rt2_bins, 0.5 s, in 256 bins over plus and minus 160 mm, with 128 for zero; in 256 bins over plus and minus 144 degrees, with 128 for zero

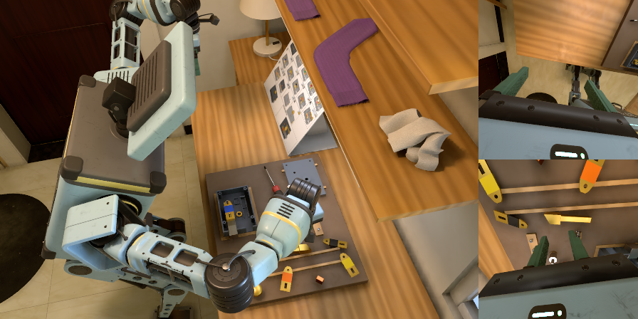R 558 -217 91, 0 0 -100, -98 -21 0, 40. L 316 364 324, 0 0 -100, 0 -100 0, 110. Base. Camera 383 -764 1152, 2 63 -78, 99 -13 -7

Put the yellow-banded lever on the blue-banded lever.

0 200 73 127 128 128 132 162 128 128 128 128 128 128 0 128 128 128
